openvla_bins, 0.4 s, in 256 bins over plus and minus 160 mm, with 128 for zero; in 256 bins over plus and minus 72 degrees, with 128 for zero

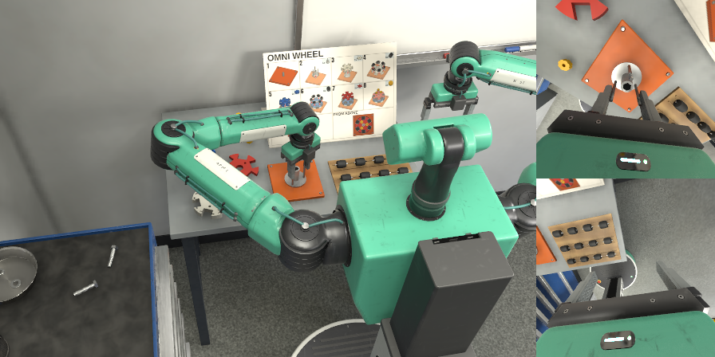R 486 -160 1600, -1 65 76, 99 -12 11, 110. L 92 -26 1719, -1 64 76, 77 -48 42, 50. Base. Camera 1362, 1 -65 -76

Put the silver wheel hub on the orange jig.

128 128 128 128 128 128 255 129 128 128 128 128 128 198 128 128 128
